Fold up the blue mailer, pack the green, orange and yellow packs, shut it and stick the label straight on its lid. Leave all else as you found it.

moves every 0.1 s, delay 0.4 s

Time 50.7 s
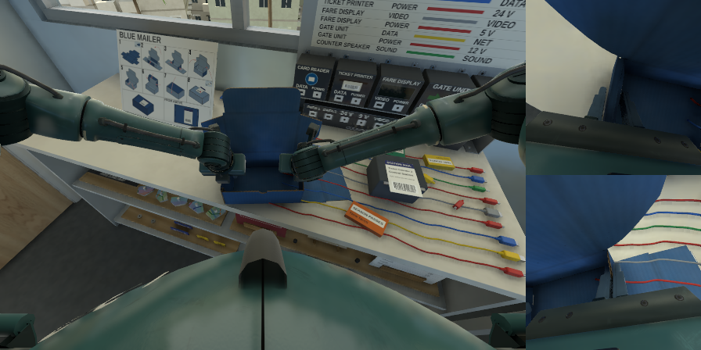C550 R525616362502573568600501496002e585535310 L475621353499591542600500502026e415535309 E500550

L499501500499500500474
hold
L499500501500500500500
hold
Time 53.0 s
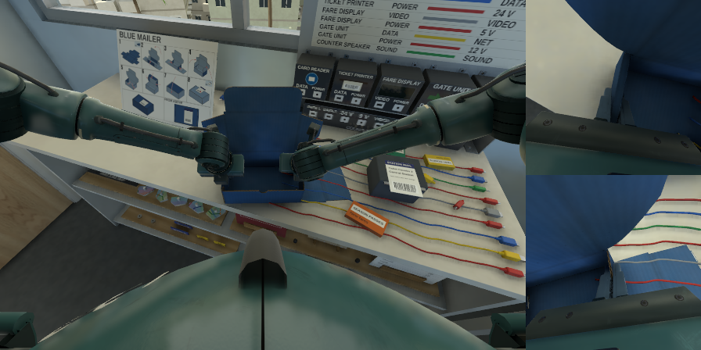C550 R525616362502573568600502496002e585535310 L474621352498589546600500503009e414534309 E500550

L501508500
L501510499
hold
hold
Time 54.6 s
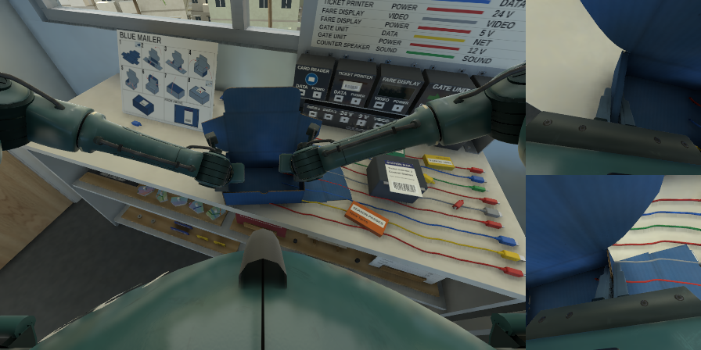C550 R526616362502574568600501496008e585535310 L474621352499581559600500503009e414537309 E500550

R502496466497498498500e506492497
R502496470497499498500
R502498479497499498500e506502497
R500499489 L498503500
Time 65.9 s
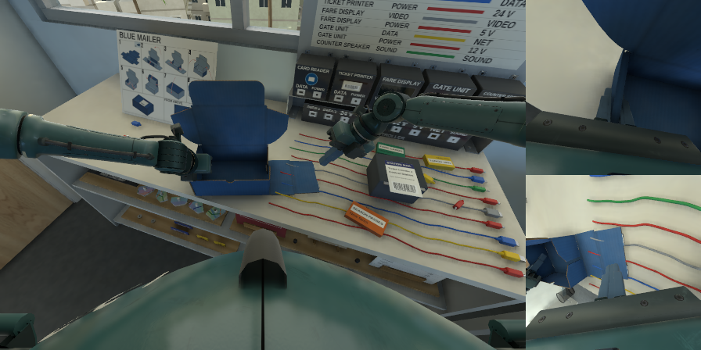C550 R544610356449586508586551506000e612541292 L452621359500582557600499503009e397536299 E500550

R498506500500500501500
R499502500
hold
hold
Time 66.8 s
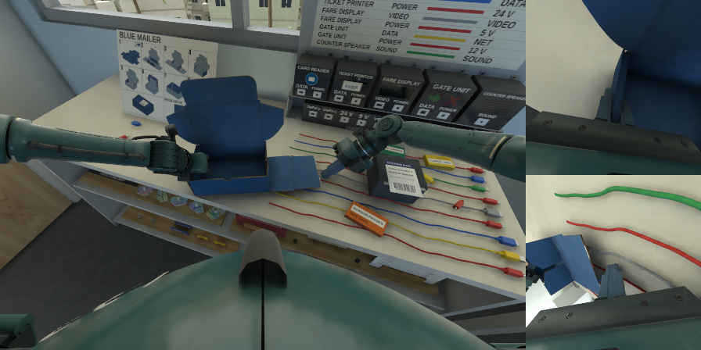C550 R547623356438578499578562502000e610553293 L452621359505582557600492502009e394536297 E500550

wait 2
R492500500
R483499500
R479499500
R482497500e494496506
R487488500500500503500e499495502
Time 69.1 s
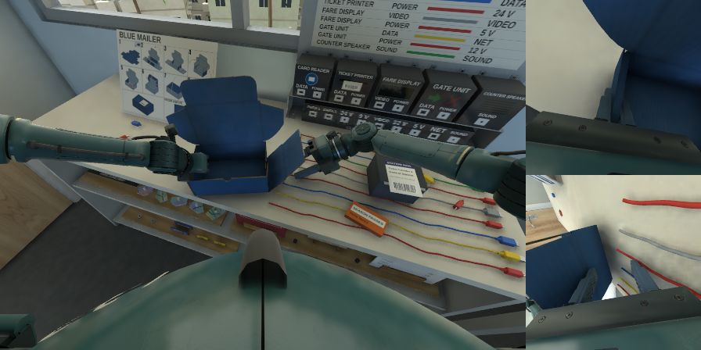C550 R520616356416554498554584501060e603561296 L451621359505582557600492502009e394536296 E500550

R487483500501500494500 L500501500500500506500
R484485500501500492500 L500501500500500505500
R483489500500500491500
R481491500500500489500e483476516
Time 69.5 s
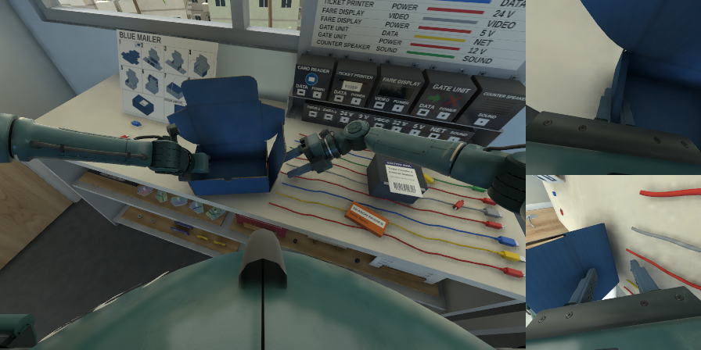C550 R514613355416554498554584501060e601560298 L452621359504582557600494502009e395536297 E500550

R478492499500499487497e480472516
R479496499501499486500e475473517
R483501499500499486500e475476514
R488503500500500485500
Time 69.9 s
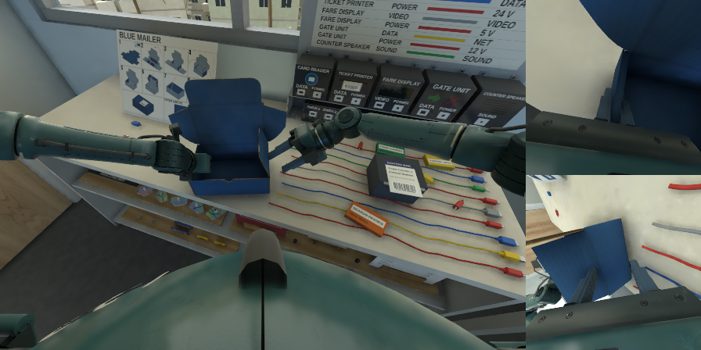C550 R509608355423563499563577501059e599553302 L451621359501582557600497502009e396536298 E500550

R492505500501500483496
R495506501505500480500
R498510501510501478494
R501513503514502478500
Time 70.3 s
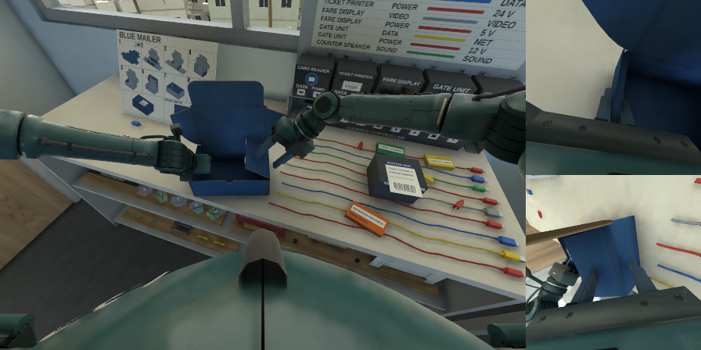C550 R501605355436577499577564502056e590541308 L452621359499582557600500502009e397536299 E500550

R501516504516502479492
R503516505517503483500e471483502
R502514504517503488500e481496502
R501510503511502494500e491504502
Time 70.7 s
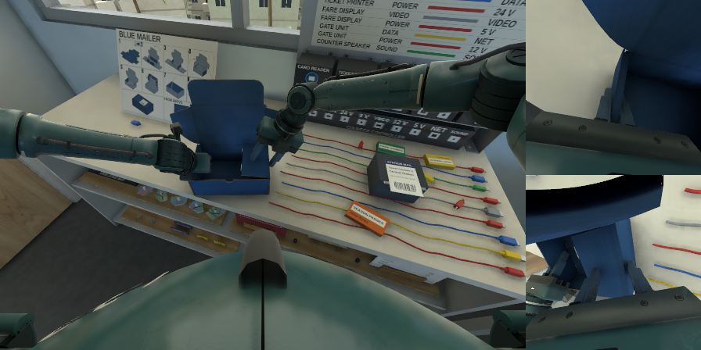C550 R499607355460592505592540504047e578529312 L451620359498582557600500503009e397536299 E500550

Re497503501
hold
hold
R502510503501501496490e495510502
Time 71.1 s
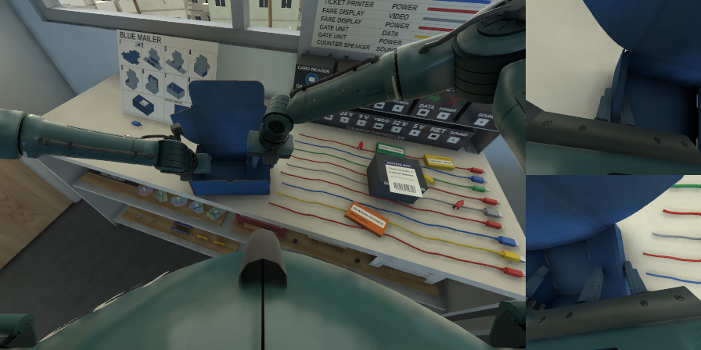C550 R500613357484594529599514506039e566522313 L452621360498582557600500503009e397536299 E500550

R503517505501502493490e490519504
R503520506501503492500e490524504
R500518505501502493470e490522503
R502515503500501496500e495517502
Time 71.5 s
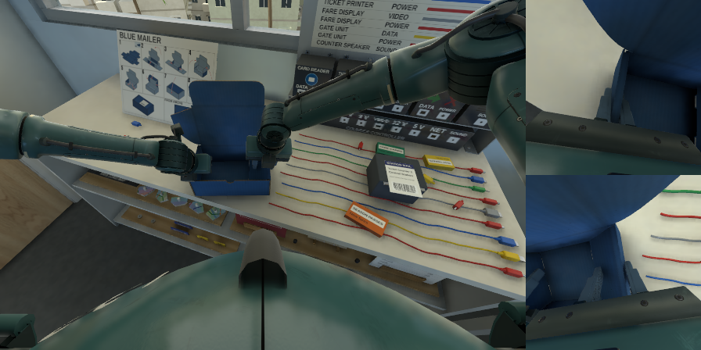C550 R500614357486594533599512506039e565522313 L452621359498582557600500503009e397536299 E500550

R503511501 L503499500501501499500
R506510501
R507509501
R507508500
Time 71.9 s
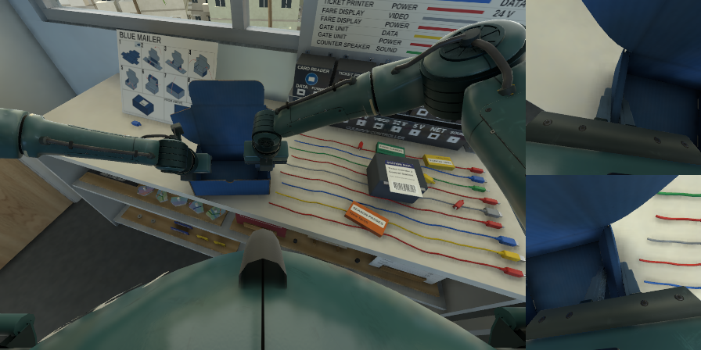C550 R501618359498594535600501503026e561529314 L451621360497582557600501504009e397536299 E500550

R505506500
R501505500
hold
hold
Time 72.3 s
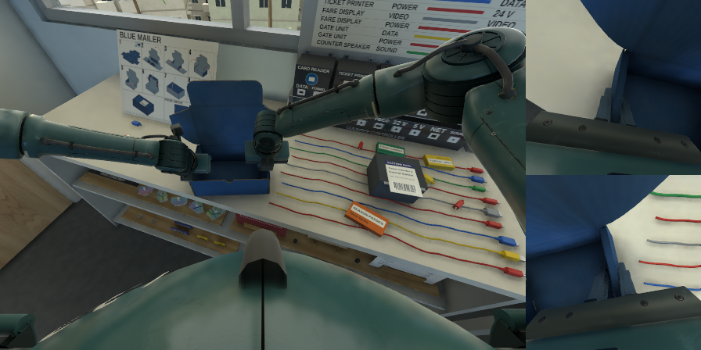C550 R502618360497594535600503503016e563530314 L451621360497582557600500504009e397536299 E500550

R501506500505501499508
R502507500511501499500e498504501
R501507499514501499500e501510501
R500506499514501499500
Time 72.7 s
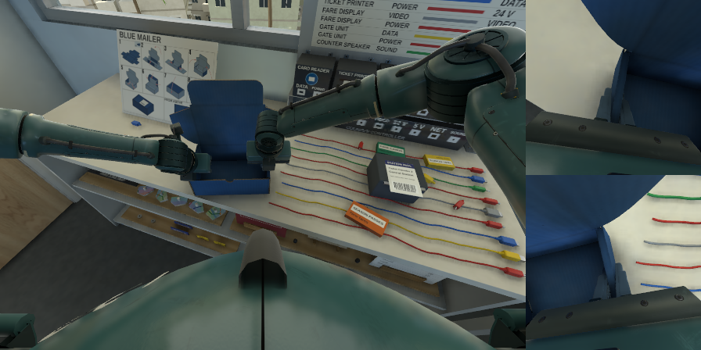C550 R503618360497594535600502503009e564530314 L451621360497582557600500504009e397536299 E500550

R500506499513500500500
R499507499512500500500e499514501
R499509497507500500500e501518501
R499511497502500500508e504515500
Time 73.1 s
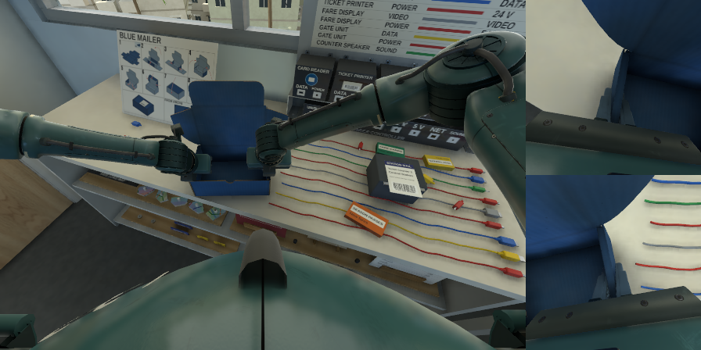C550 R504619360498587549600501503010e565531314 L452621359498582557600500503009e397536299 E500550

R499511498e499512501
R499512498e499511500
Re499507500
R500510498
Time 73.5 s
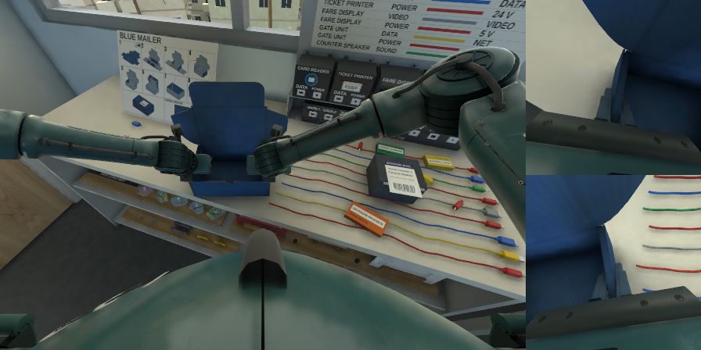C550 R504621360498580560600501502010e565535314 L452621359499582557600500502009e397536299 E500550

hold
hold
hold
R500504499499500499490 L501500501501501499500
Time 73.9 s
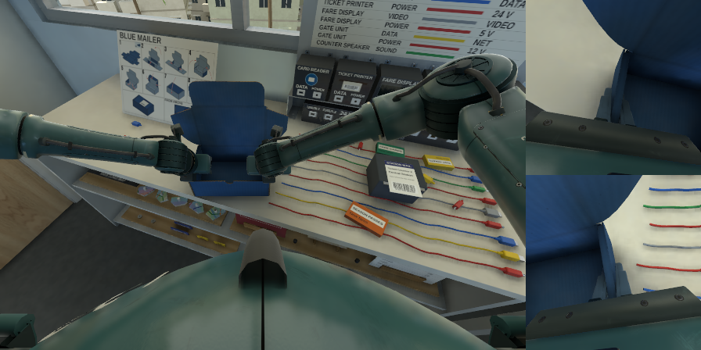C550 R504621360498581559600501502010e566537315 L452621359498582557600500502009e397536299 E500550

R500499500498501499500 L502500500
R503498500 L505500499501501500500
R507498500 L509499498
R514499498 L516500497
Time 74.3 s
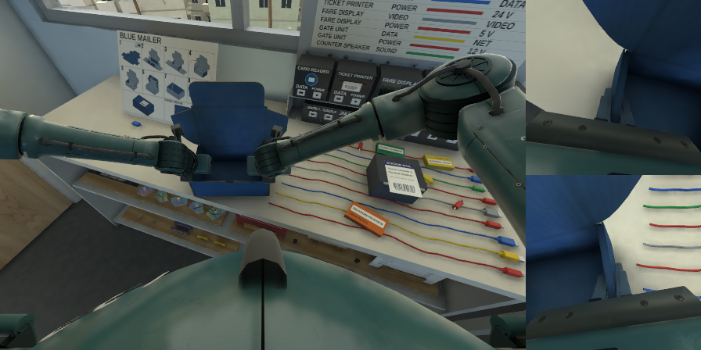C550 R504621360498581559600501502010e566536315 L452621359499582557600500502009e397536299 E500550

R520499497 L522500496
R525499496499501500500e521494496 L527500495
R528499495e522492495 L531501494
R530499494e527497493 L533501494
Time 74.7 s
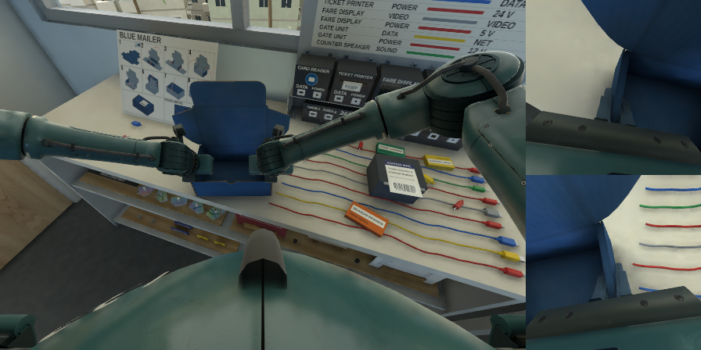C550 R506621359499582558600500501010e567536314 L454621359499582558600500502009e398536299 E500550

R529499494e532506491 L532500493500501500500e524501514
R526500495e530508490 L529500494
R522499496e524501491 L526500495
R516499497 L519501496501501499500
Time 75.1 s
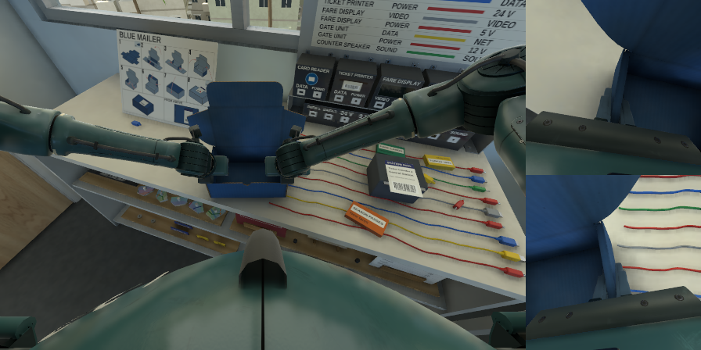C550 R517620357499582558600500501009e576533312 L465621357499582557600500502009e404538304 E500550

R510499498 L513500498
R504501499 L507502498
R500501500499501501521 L504502499500501500521
hold
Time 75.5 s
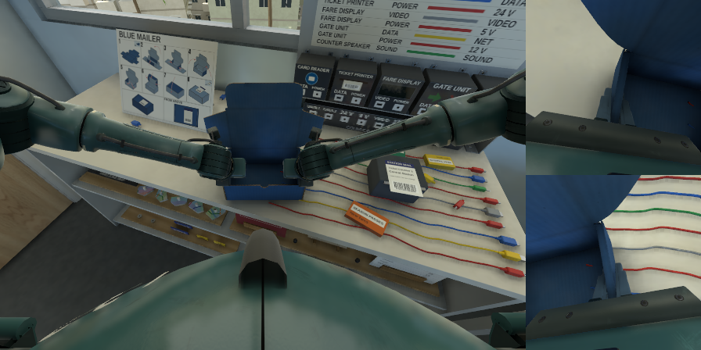C550 R528620355499582557600500501009e588535308 L476621355499582557600500501009e413539308 E500550

L501500499
hold
R501500500500500500500
hold
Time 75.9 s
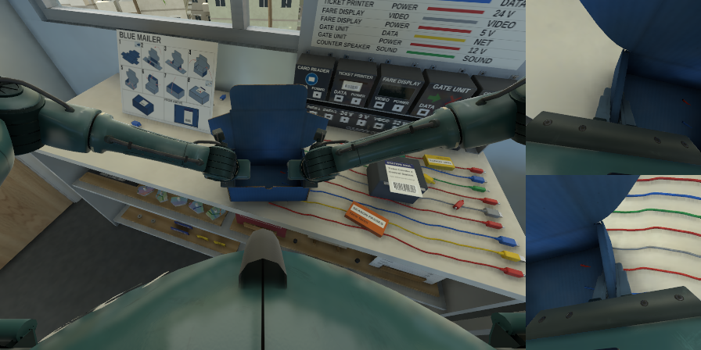C550 R530620355499582558600501500014e591535307 L479621355500582557600499501015e415539309 E500550

L499500501
R501499500 L500498501
R501498500 L500495500
R500498500
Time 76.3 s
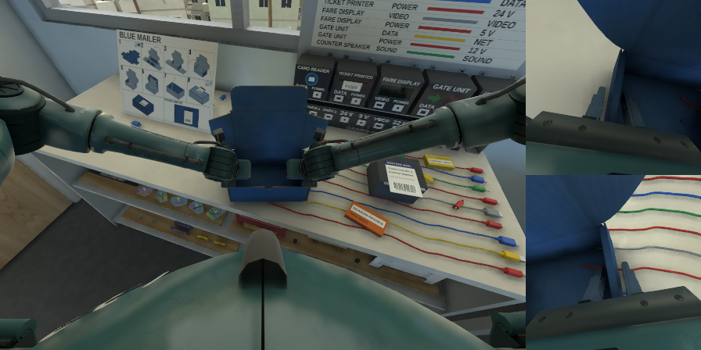C550 R530620355499582557600501500030e591535307 L479621355500582557600499500030e415539309 E500550

hold
hold
hold
R504500501500499492506 L496501500500500508506
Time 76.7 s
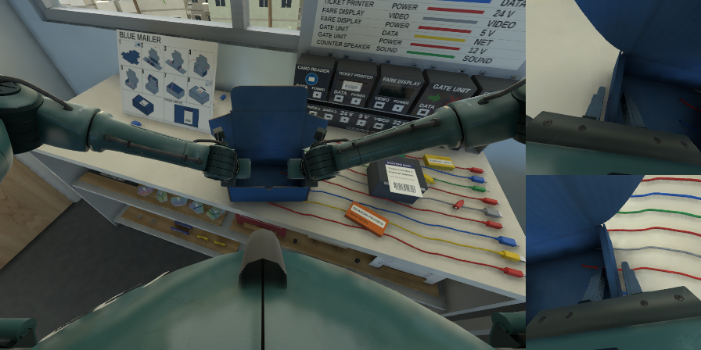C550 R530620355499582557600501500030e591534307 L478620355500582557600500500030e415539309 E500550

R507500501500499485500e487503506 L493502499500499515500
R505503501500499489500e491509504 L495504500500499511500
R502507501500500496500 L498507501
R501509502 L499510501500500501500
R500510502 L500511502
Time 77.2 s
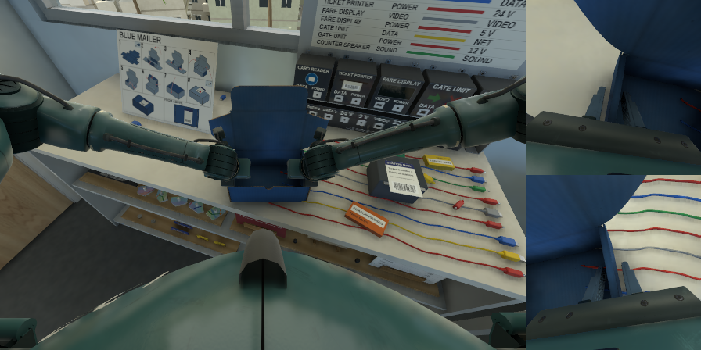C550 R530619355502582557600497501032e590534308 L478620355497582557600504500033e416539310 E500550

R500510502 L500511502
hold
hold
hold
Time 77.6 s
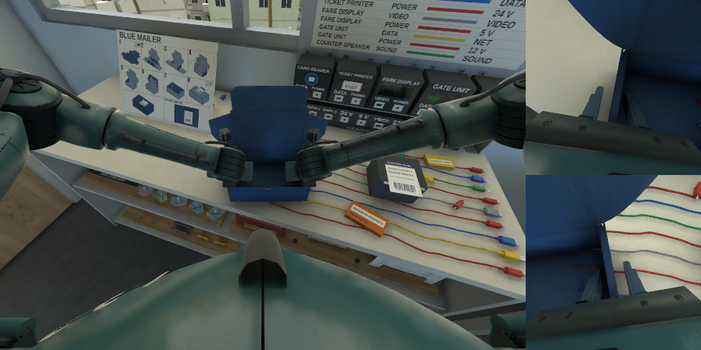C550 R532621356510581558599487501036e588537309 L476621355488581557599514501036e421539312 E500550

L499509503
R501505501 L499510503
R500499497 L499512504
R498490491 L499513504
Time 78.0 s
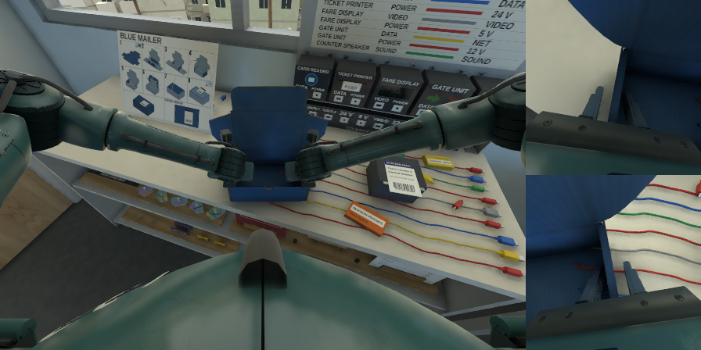C550 R532622356510582557599487501036e587537310 L477622355488582556599514501036e421539312 E500550

R496476482
R497464478501500500540e508477495 L498511502
R500460476500501500540e511472493 L499506498
R507462481499502501540e516473489 L500497493
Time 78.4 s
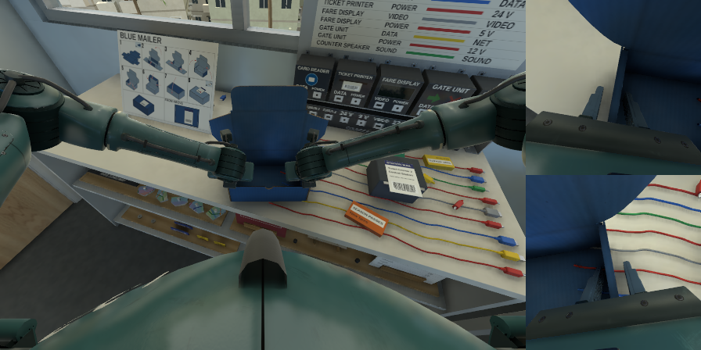C550 R532621356510582557599487501036e588537310 L477622355489582556599513500036e421539312 E500550

R519469491497504502540 L503484484
R533478503496505502540 L505469478e498481498
R545489517495506502540 L505459474502500500500e497471498
R553496525494508503533 L501458473500503500500
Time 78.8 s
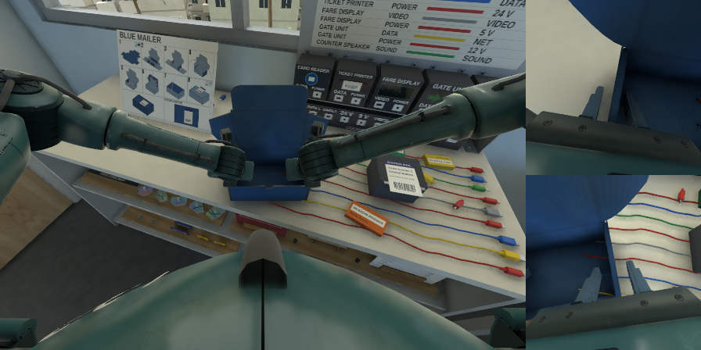C550 R531608346510581557599487501050e591528307 L477622355489582555599513500036e421539311 E500550

R556500528494508504500 L494464475497507501500
R556502529494508504500 L484472480494513502500
R556505529494508503500 L473481487491520504500
R555508528494508503500e511506489 L464488492488526505500
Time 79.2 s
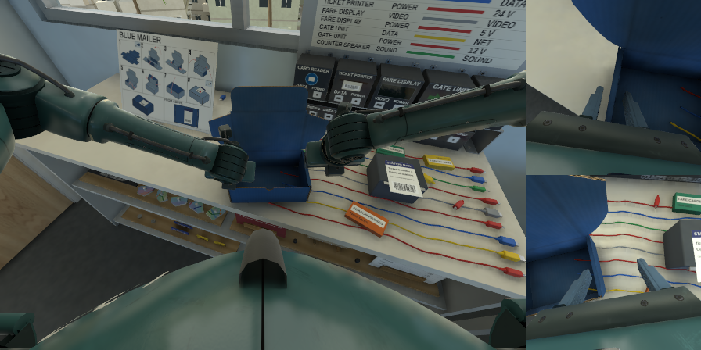C550 R543598346511584553599490495086e603522299 L478611346488581557599514501036e419532311 E500550

R555512528495508504500e507506493 L458493494486529505500
R554514528495508504500 L456495495486530505500
R554518527494508503500 L456495495486530505500
R551517526495507503500 L458496495487530504500
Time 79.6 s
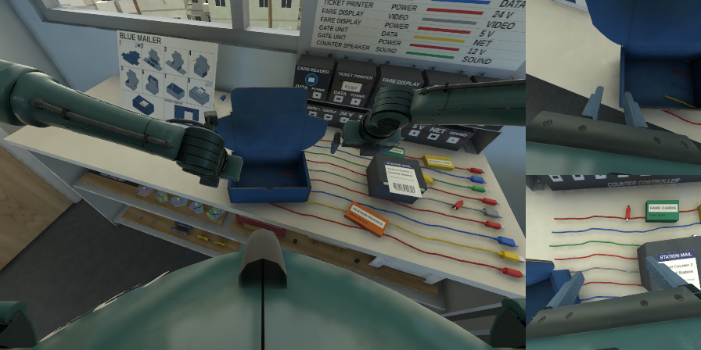C550 R567599359512589543599495484110e614525289 L472599337496585552597516481036e406523304 E500550

R545515523496506503500 L463496495488527503500e477509473
R538513519496505502500 L468496495490523503500e484511481
R526509514497504501500 L477498496493517503500
R516506509 L485499498495511502500
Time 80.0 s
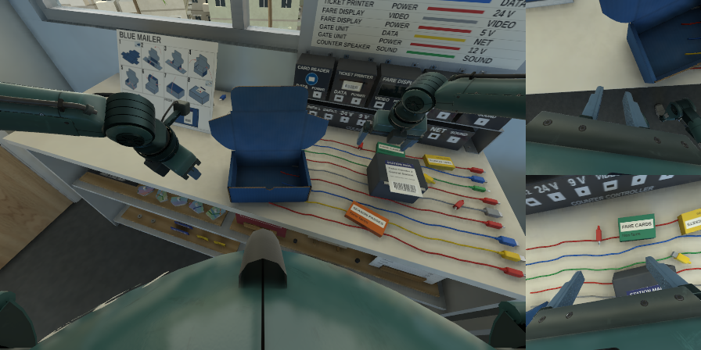C550 R590604371511593534596499473110e616529289 L455595335509594533578514439036e386519286 E500550

R507502504500501500500 L493499499
hold
hold
R501504503500501500500
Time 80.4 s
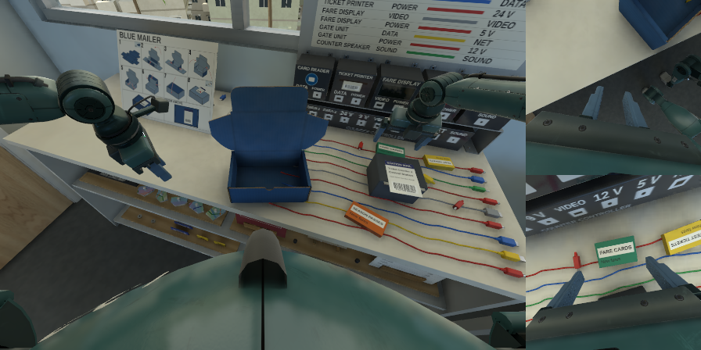C550 R607610379510596528594500466110e612535293 L441594333515598516553506416036e379522277 E500550

R503509507
R504516510500501500500
R505520511500501500500
R505522510500501500500
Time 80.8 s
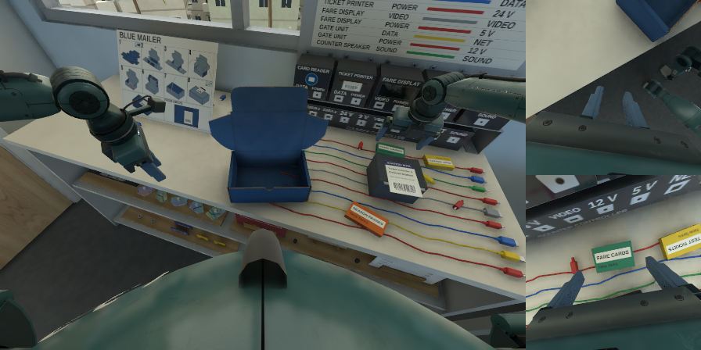C550 R608610380510596527594501465110e611536294 L440594332515598514550505413036e378523276 E500550

R504521508500501500500
R502516505
R500510502
R500504500
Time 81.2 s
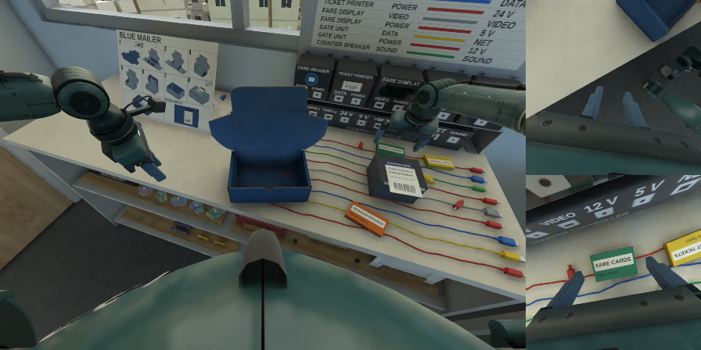C550 R610616384510596527593501463110e607541298 L440594332514598514550505413036e378523276 E500550

hold
R500501500
R500500500500500500470
R500500500
